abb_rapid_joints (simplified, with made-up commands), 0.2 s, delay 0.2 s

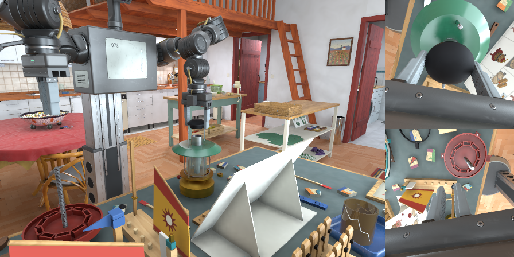R joints 132 56 -133 102 -78 21 34, 479 -449 401, 0 0 -100, -99 -10 0, 15. L joints 105 1 -115 92 -66 14 97, 510 47 284, 0 0 -100, 99 11 0, 75. Torso joints 901. Base. Camera 1078 -662 490, -62 75 -24, 77 64 0
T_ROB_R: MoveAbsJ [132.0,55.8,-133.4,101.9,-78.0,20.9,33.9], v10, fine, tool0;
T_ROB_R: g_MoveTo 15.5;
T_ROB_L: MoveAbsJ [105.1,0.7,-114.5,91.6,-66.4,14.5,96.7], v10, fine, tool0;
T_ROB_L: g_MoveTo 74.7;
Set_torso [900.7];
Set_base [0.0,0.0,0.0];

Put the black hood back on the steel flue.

T_ROB_R: MoveAbsJ [132.0,55.8,-133.4,101.9,-78.0,20.8,33.7], v10, fine, tool0;
T_ROB_L: MoveAbsJ [102.9,0.3,-115.6,90.8,-65.3,12.4,96.4], v50, fine, tool0;
T_ROB_L: g_MoveTo 65.3;
Set_base [-0.1,0.0,0.0];
